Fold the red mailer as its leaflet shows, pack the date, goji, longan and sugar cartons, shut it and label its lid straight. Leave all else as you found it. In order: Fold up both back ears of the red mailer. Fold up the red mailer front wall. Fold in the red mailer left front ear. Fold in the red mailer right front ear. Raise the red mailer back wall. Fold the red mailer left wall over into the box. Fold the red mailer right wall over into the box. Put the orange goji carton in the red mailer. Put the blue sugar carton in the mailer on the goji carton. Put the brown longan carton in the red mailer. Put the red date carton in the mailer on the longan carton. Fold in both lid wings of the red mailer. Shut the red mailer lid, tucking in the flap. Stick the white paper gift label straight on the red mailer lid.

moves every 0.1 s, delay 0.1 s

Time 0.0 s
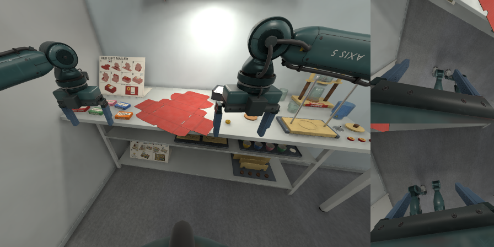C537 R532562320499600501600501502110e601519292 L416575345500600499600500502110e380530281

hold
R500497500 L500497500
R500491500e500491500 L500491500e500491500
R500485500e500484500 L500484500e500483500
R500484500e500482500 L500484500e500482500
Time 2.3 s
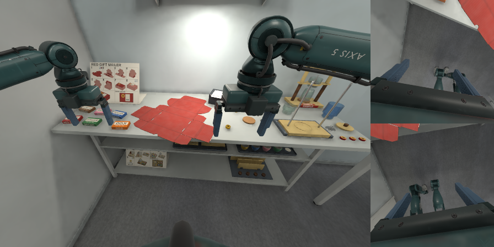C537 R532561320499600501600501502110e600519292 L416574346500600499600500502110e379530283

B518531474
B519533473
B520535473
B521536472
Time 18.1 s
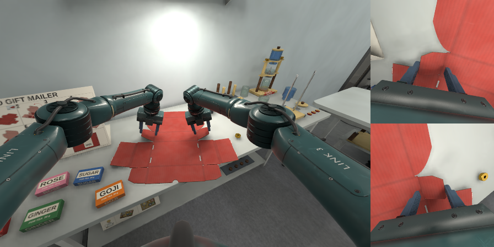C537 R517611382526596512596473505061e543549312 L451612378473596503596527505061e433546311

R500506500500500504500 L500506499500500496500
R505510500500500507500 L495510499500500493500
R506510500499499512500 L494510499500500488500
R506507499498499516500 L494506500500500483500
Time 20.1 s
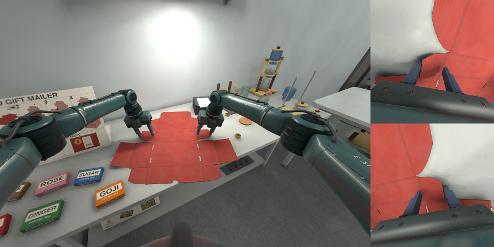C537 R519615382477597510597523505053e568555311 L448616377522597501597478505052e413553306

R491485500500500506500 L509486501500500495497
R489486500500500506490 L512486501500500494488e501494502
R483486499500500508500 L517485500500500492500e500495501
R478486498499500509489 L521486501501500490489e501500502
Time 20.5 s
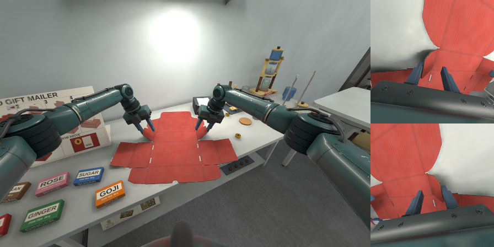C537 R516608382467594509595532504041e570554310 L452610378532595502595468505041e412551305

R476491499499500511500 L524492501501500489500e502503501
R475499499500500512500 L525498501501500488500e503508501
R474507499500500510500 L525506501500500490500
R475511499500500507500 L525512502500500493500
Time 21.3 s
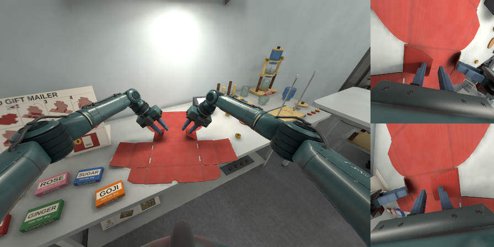C537 R497611380444583508583556504031e563561310 L472612379555584503583445504030e418558306

R497511500500500502500e497505499 L503511500
R500502500 L500502500
R505491500500500497500 L495490500500500503500
R512480500500500495500 L489479499500500505500
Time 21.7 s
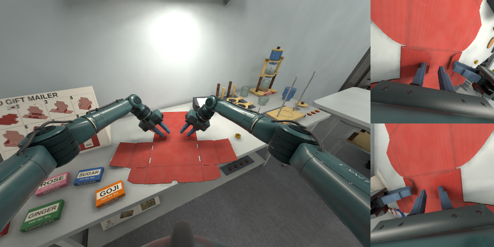C537 R495614381442581508582557504030e562562310 L472616379557582503582443504030e419560306

R520476501500500494500 L481476499500500506500
R525481502500500493509 L475482498499500507509
R527490502500500491500 L473490498499500509500
R525496501501500488483 L475495496499500510527e490485498
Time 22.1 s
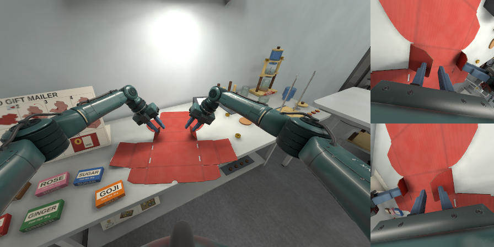C537 R503606381450586508587550504030e567556311 L465607378550587503587450504033e414554306

R517502501503500485500 L485497481500500507500e474490491
R508507501505501483500 L495497465500500503500e461496483
R502509500506501481500 L501497457503504504500e461495480
R503511500507501478500 L505498459511516513500
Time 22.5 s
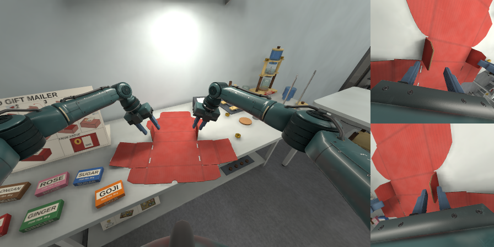C537 R511607381473595514596526505015e567551311 L458605368539592502592461504060e399549299

R503510500507501480486 L507499463518526520500
R502505500504501489500 L509500464520529523500
R501501500501501497500 L509501465520529523500
L510501465520529523500
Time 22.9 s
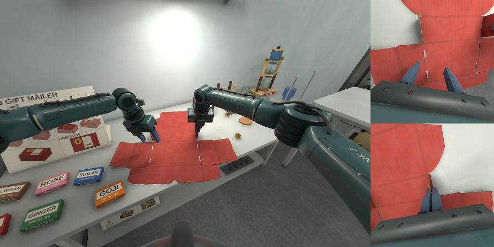C537 R512610381495598521600504505003e563549312 L461605353518597515594488468060e394544296

L509501465520529523500
L508501465520529523500e506488504
L508503465520529523500e510490507
L507505465521529523500e516495510
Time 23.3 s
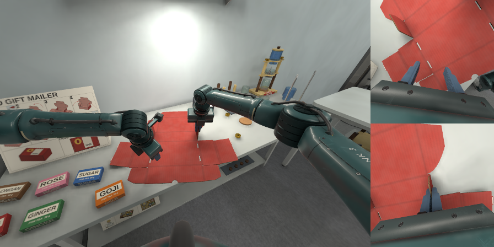C537 R512610381495598521600504505002e562549312 L464605338497591542568533434060e395539297

L506506465521528523500
L506506465520528523500
R500498500 L505507471517524520500
R500492500498500500500 L503509485509513510500
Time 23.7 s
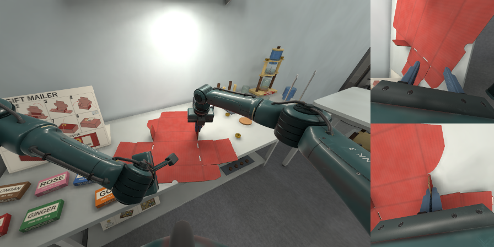C537 R512609381495598521600504505002e562549312 L467607320494568573512573433060e407540304

R500487501497500500500 L501511497
R499485500497500500500e493489502 L500512501500500500500
R500488500497500499500 L500510500
R500493500 L500505500
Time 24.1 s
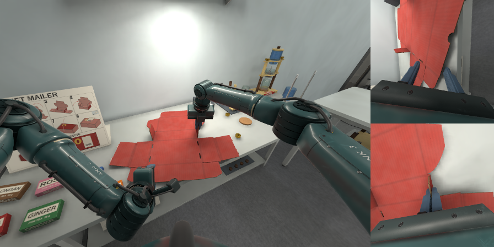C537 R512605381495598518600504505002e561546312 L468612318496564577503577436060e409543304

R500499500499500500500
R500500499
R500500499
L500500502
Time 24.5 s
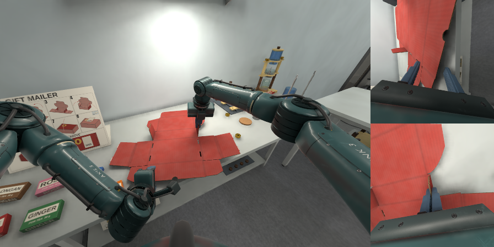C537 R512604381496599516600504505002e560545313 L468613318496564577503577436060e409544305

L500500508
L499500513
L499499514
R500501500 L499499511
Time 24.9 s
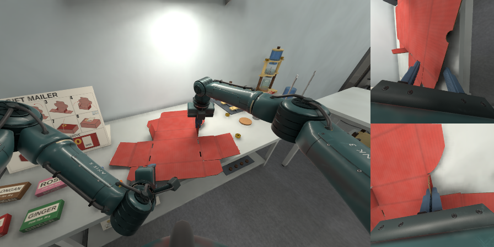C537 R512604381496599516600503505002e559545313 L468613321496564577503577436060e408543304

R500505500 L500500506
R499509500501499500500
R499510499502499500500
R500508500502500501520
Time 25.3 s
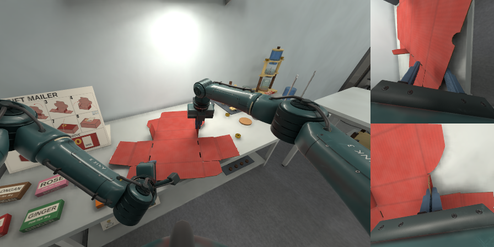C537 R512606381496598517600503505002e560547312 L467613324496564576503577436060e407542304

R501504500
hold
R500500500
R500500494501500499500
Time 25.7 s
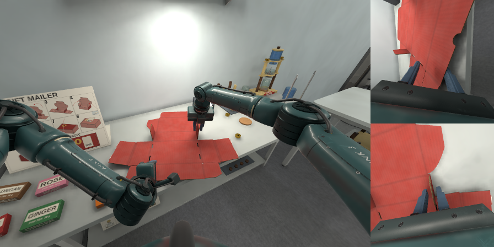C537 R512608381495598518600504505022e561548312 L467613324496564577503577436060e407542304

R501499477502500499500
R502498462503500500478 L500499500
R489499462506500500500e524494496
R468500470509500499500e499493501 Le502497501
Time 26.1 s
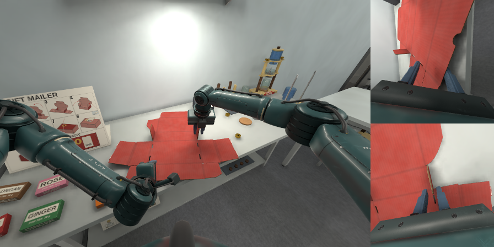C537 R512607370496597523600503505017e572546311 L467613324496564577503577436060e406542304

R456508480510500498500
R455519489510500499500
R468522495507500499500
R485517498
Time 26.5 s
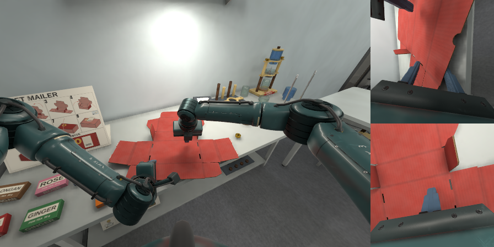C537 R494612362498593537600500505000e562548312 L467612324496564577503577436060e407541304

R497512500
R501511500
R501511500
R501512500
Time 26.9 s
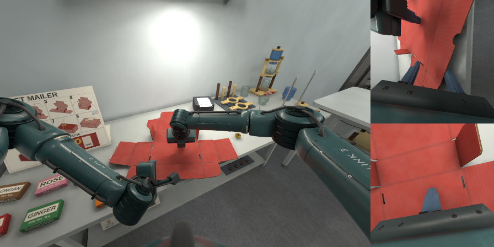C537 R492617362498592538600500505000e560551312 L467613324496564577503577436060e407541304

R501513500
hold
hold
L499498503499500500497
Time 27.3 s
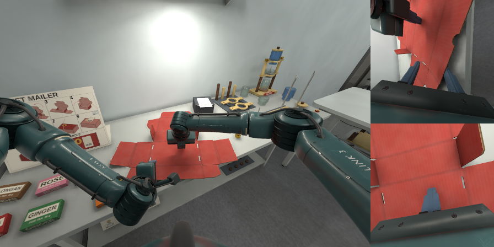C537 R492618363498592539600500505000e560552313 L467613324496564577503577436060e407541304

R501510500 L498494505496500500489
L498486512489500500500
L499478520484500498491
L499479525483501494500
